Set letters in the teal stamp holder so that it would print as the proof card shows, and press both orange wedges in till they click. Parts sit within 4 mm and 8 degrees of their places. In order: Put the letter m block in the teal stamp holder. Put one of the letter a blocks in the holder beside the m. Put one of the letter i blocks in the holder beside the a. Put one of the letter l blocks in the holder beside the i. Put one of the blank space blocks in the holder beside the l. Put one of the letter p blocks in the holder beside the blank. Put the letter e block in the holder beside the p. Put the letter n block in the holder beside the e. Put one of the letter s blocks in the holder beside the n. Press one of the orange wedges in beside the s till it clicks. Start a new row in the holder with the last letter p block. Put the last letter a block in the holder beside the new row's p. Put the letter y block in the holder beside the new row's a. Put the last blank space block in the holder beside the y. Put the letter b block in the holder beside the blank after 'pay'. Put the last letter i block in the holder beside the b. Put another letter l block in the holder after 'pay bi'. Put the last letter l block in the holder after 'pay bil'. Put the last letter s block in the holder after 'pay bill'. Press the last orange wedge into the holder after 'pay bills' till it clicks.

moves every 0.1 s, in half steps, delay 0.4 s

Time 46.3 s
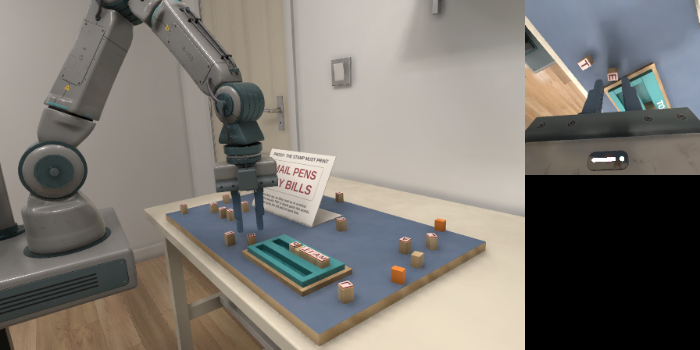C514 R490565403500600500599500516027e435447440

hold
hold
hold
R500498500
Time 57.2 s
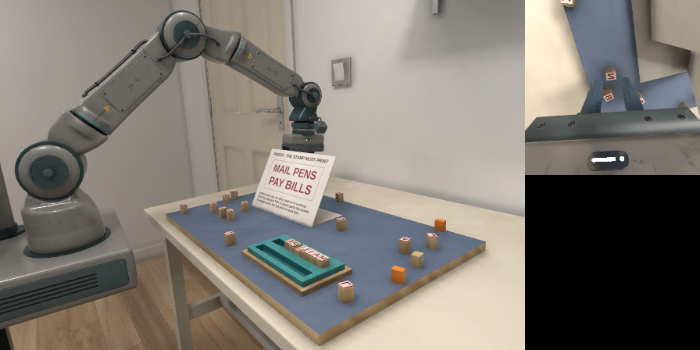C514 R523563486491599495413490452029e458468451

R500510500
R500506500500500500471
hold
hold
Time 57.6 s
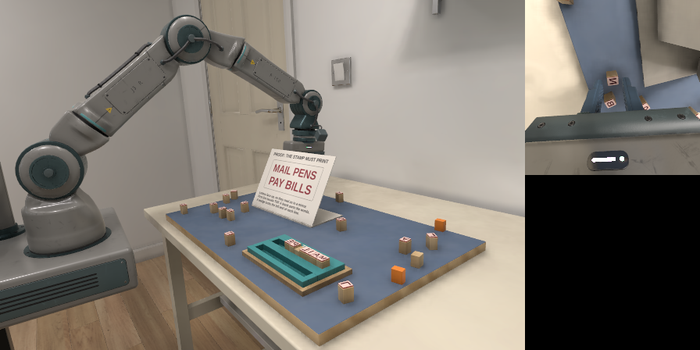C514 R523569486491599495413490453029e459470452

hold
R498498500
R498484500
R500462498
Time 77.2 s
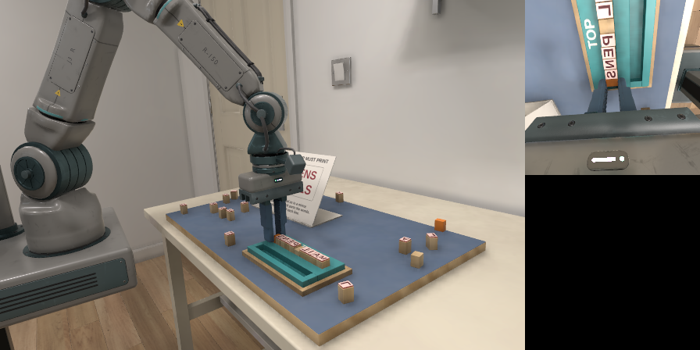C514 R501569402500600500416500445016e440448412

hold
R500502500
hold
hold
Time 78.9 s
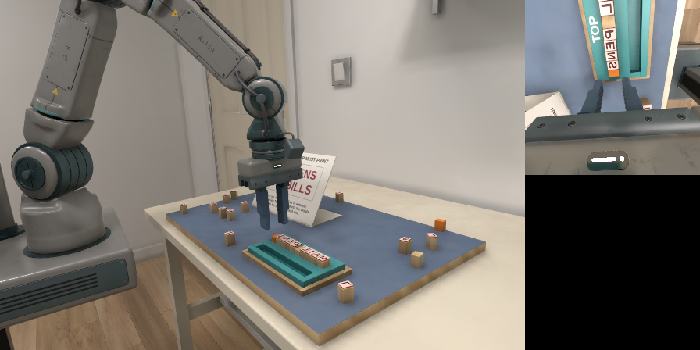C514 R502561404500600500415500447029e436446413

R515448609498538499500
R515448609498538499500
R515450609498538500500
R513454610496540501500
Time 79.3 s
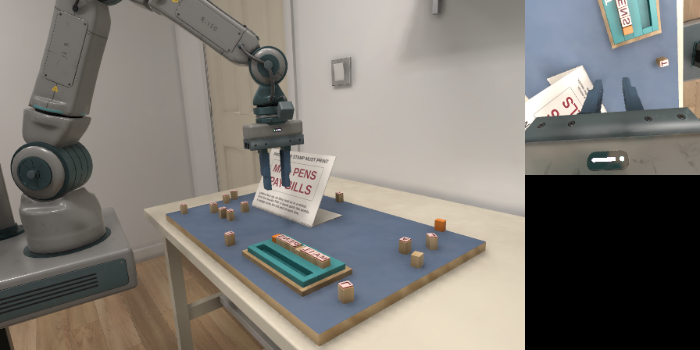C514 R505547422501600497406500467029e430443421

R510458613496540501500
R504462614496540501500
R498472615496540501500
R492484615498540500500
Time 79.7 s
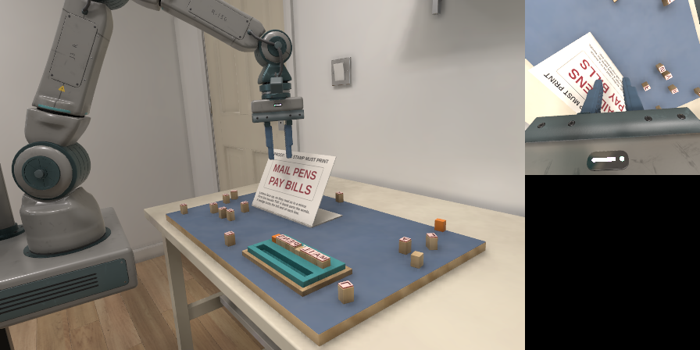C514 R508537444500600495400500494029e429443429

R485504610498540500500
R480528601499536502500
R480558583499528502500
R485584559499520502500
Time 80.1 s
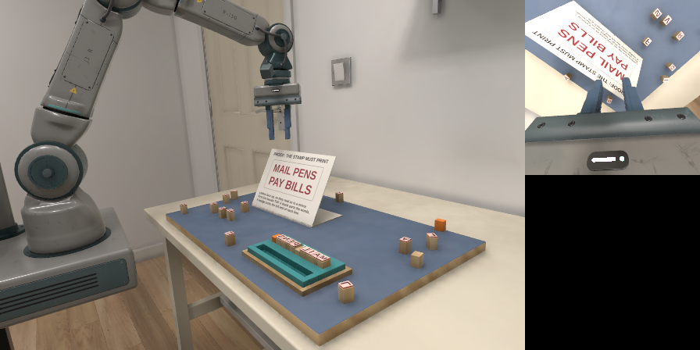C514 R509530468498600492403500523029e432445438

R491600533500512500500
R495604515500506500500
R499592504
R500576500
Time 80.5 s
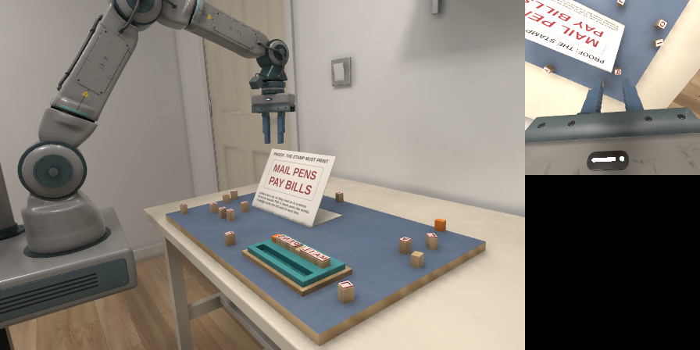C514 R505537487495599491411500545029e436450448

R500554500
R500534500
R500516500
hold
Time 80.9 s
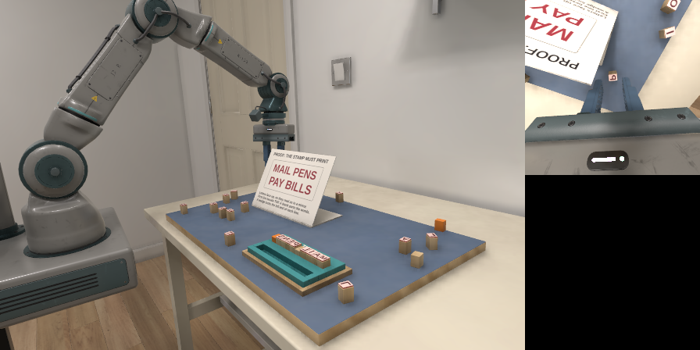C514 R504557491495599491412500548029e442456454

hold
R500514500
R500526500500498500500
R500530500
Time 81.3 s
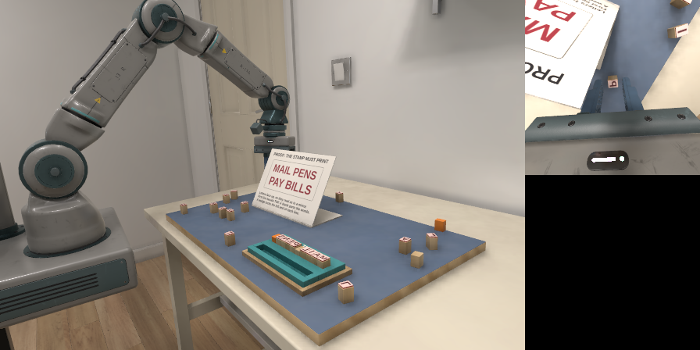C514 R504564491495599491412500548029e444459456

R500520500
R500512500
R500506500500500500471
hold
hold
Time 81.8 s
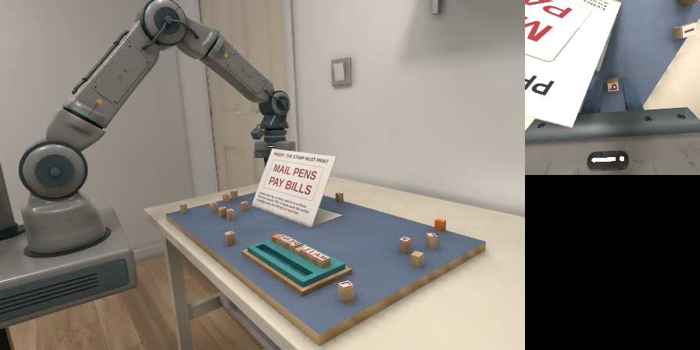C514 R504568491495599491412500547029e446460457

hold
R500496500
R500482500
R502462500
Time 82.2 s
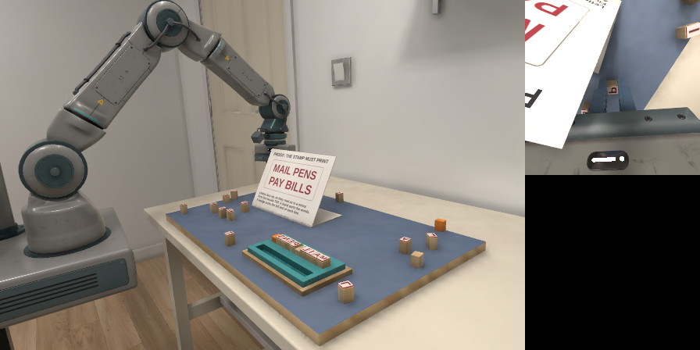C514 R504570491495599491412500547016e447461457

R508434492500504500500
R520416481500510500500
R540410462500520500500
R562414447500528500500
R575424435500534502500
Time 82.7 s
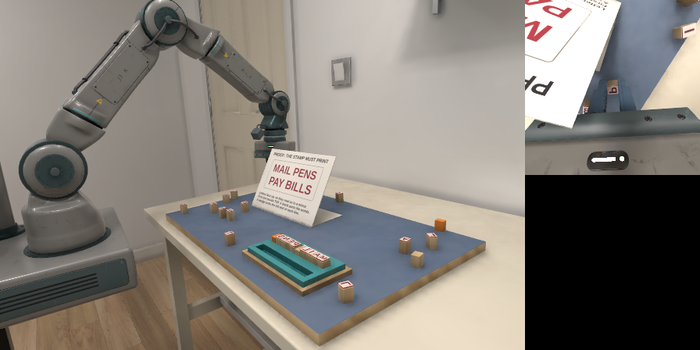C514 R504566491495599491412500547016e445459456

R580432430500536502500
R581440424500538500500
R578442418500540500500
R567450408500546500500
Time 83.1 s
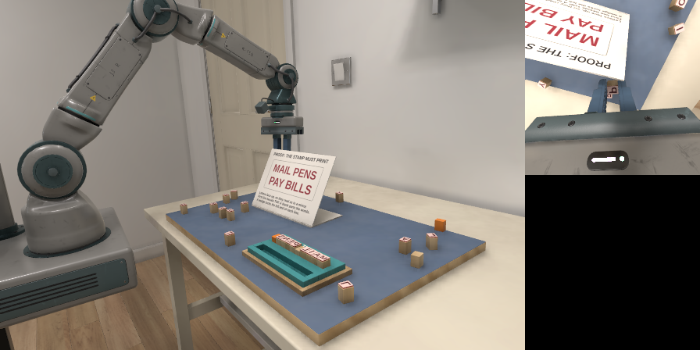C514 R512548484494599492419500558016e444456451

R555462399500552500500
R533478388498556500500
R514492384498558500500
R493508382500558500500
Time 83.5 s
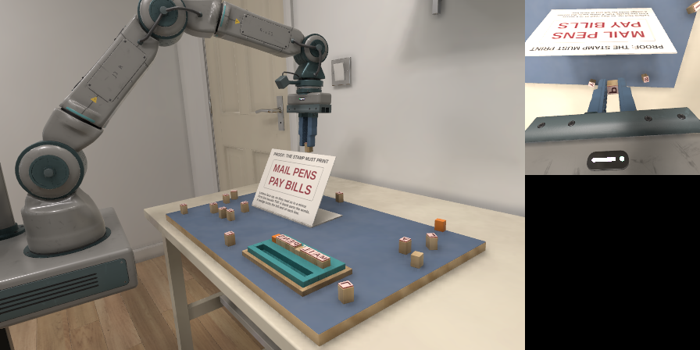C514 R528535468492599494438500578016e451459446

R479520384500556500500
R467530386500556500500
R462536390500554500500
R458538391500554500500
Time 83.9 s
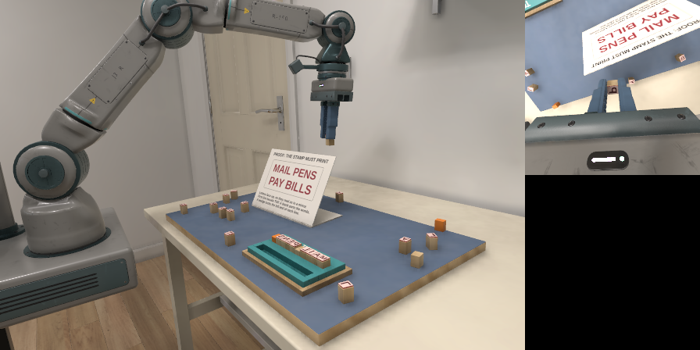C514 R536530446490599497472500596016e455461438

R458538389498552500500
R458538389498552500500
R460538390500554500500
R460538390500554500500e502500473
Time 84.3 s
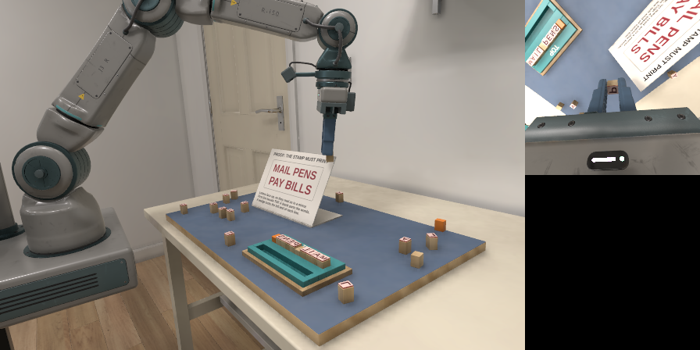C514 R530535422490599502512499599016e451456430

R460538390500552500500
R461542394500550500500
R463548402500548500500
R473556426498536500500
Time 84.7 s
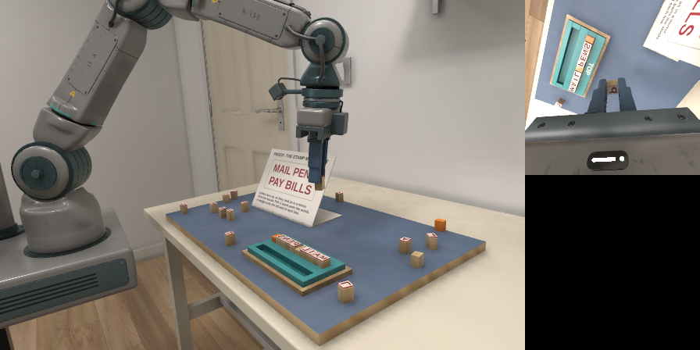C514 R521543399491599505549500587016e448453423

R482558451498524500500
R490548476
R496534491500504500500
R500518500
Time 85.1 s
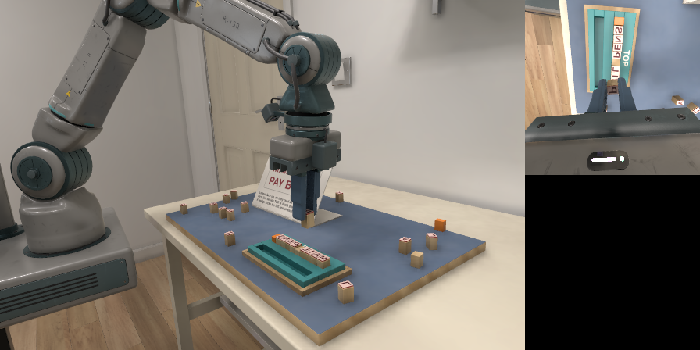C514 R513552378494599509577499564016e450455416

R500508502
hold
hold
R500500500
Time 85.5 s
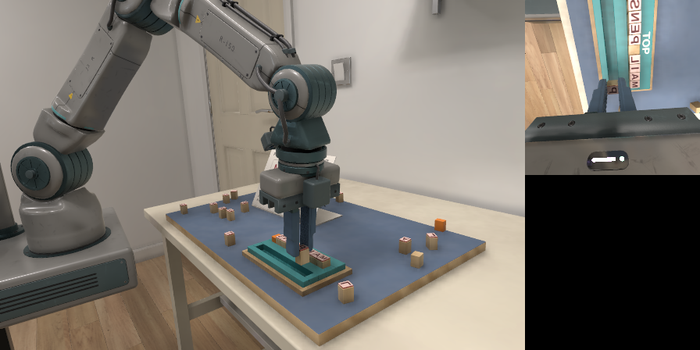C514 R510562371494599509583500555016e454458413

hold
R500502500
R502504500
R501508498
R503510497
R501512498
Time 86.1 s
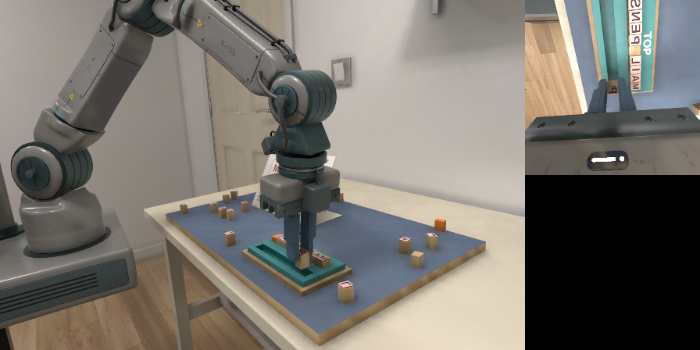C514 R510563371494599509583500555016e454459413

R501512498
R501510498
R501512496
R503510495
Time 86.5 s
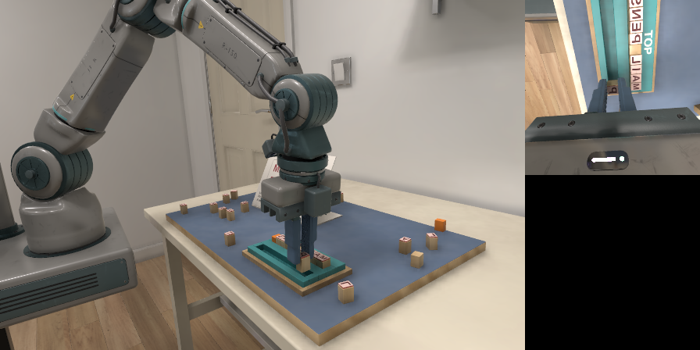C514 R511564371494599509583500555016e455460412

R501508498
R500506500
R500506500500500500510
R500502500500500500508
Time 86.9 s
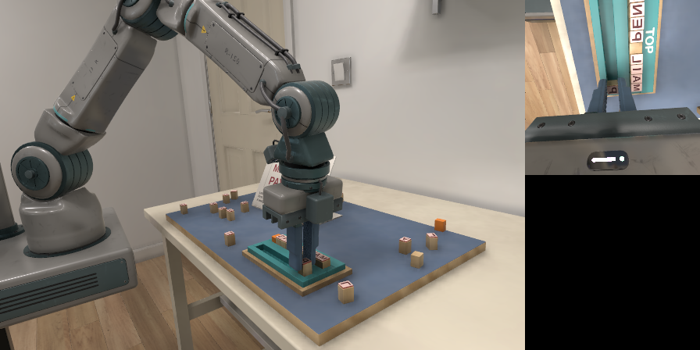C514 R511567370494599509583500555016e457461412

hold
hold
hold
hold
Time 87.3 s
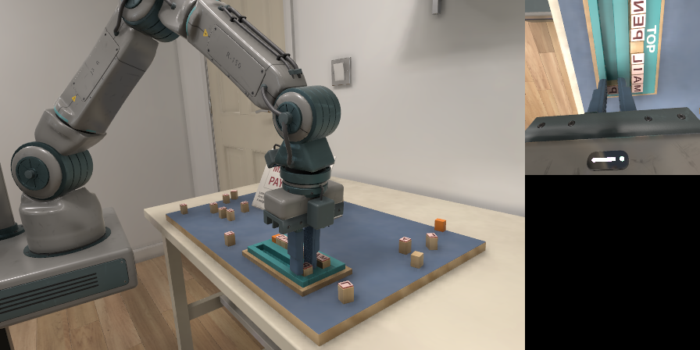C514 R511568370494599509583500555024e457461411

R500484500
R502470501500500500505
R518464508500498498500
R540470515498496499500
R570478527496496499500
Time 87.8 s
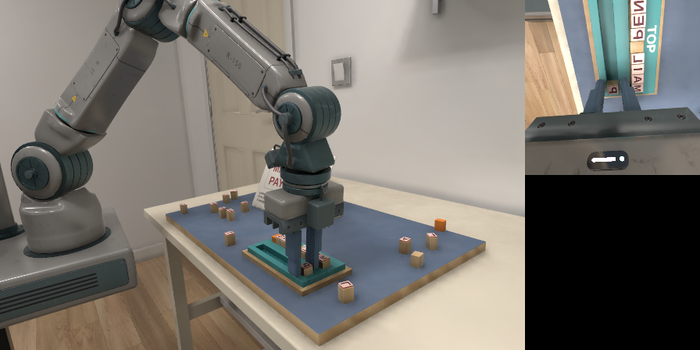C514 R511568370494599509583500555024e457461411

R593486536495494497500
R607494543495492495500
R611498546495492495500
R611500544495494495500
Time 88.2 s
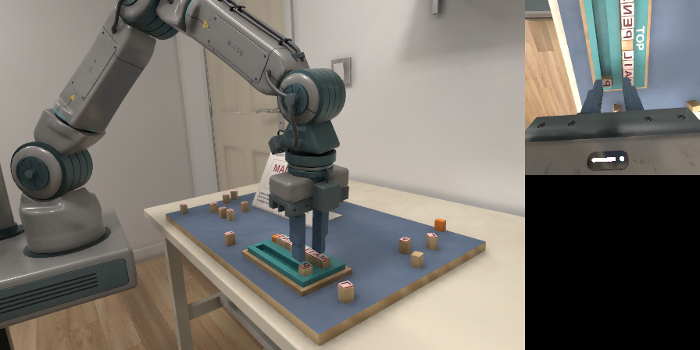C514 R515562371495600508583500556029e456460413

R605502543495494495500
R588506535495494495500
R570512529
R547518516499498496500
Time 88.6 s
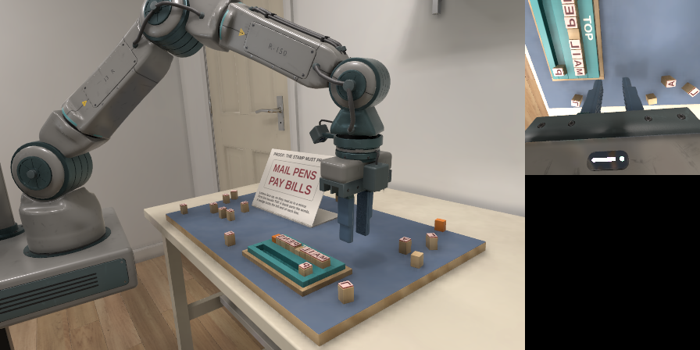C514 R536560379497600504580500560029e465470416

R527520508500498498500
R509512504
hold
R500500500
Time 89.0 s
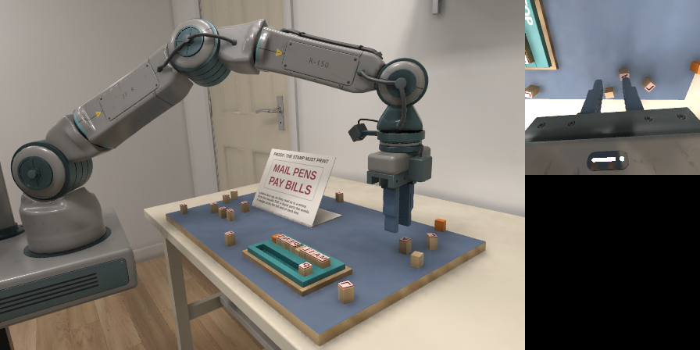C514 R555561387499600500578501563029e475483417

hold
hold
R500516500
R500530500500502500500
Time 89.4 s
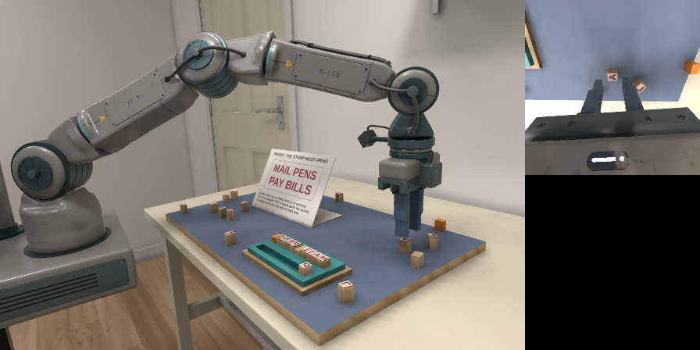C514 R558564388500600500577500564029e477487417

R500532500
R500520500
R500510500
R500506500500500500471
hold
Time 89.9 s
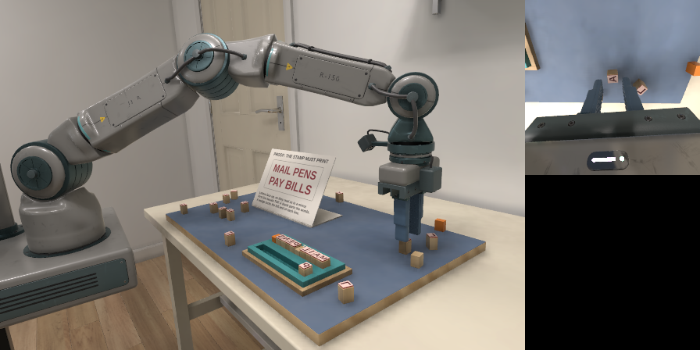C514 R558567388500600500577500563029e478489417

hold
hold
R500498500
R500484500
